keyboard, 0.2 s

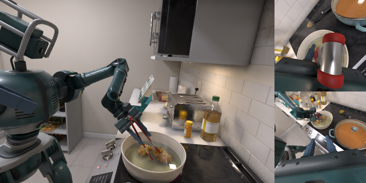R -211 100 259, 55 61 57, 73 -1 -68, 36. L 49 314 505, 72 62 -30, -69 59 -43, 33. Base. Camera 470, 1 24 97, 100 -6 0

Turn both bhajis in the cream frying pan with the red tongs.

L> a4 f5 s2 x1
